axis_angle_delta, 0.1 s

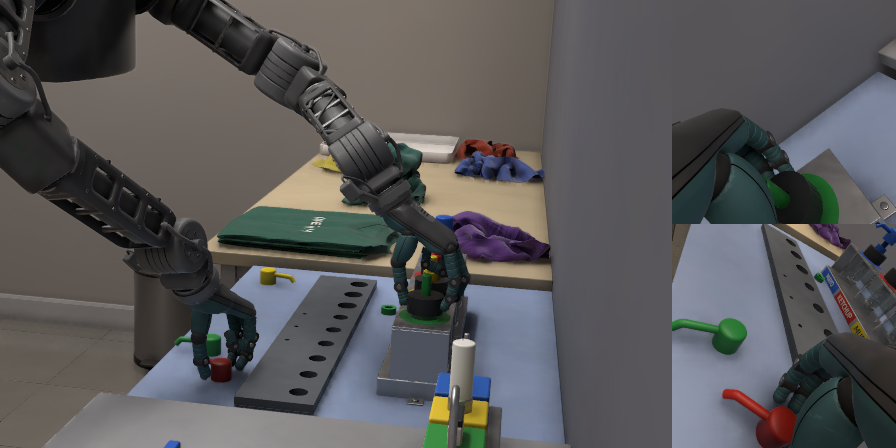R 317 -191 22, 0 0 -100, 50 87 0, 43, tips 15 18 124, 24 76 125, 6 76 126, -10 40 66. L 599 -133 130, 0 0 -100, -100 4 0, 42, tips 16 -18 124, 24 -75 125, 5 -74 125, -10 -41 58. Base. Camera 712 -1510 559, -17 96 -23, 98 19 4

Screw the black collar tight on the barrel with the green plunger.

right position: 0.0 0.0 0.0; gripper: 4.3; thumb: 0.0 -0.1 0.0; index: 0.0 0.0 0.0; middle: 0.0 0.0 0.0; ring: 0.0 0.0 0.0
left position: 0.1 0.0 0.0; rotation: 0.00 0.00 -1.00 8.5; gripper: 2.7; thumb: 0.4 -4.4 -1.7; index: -0.3 2.4 -0.7; middle: 0.0 2.2 -0.8; ring: 0.0 -0.1 -0.1
base: 0.0 0.0 0.0
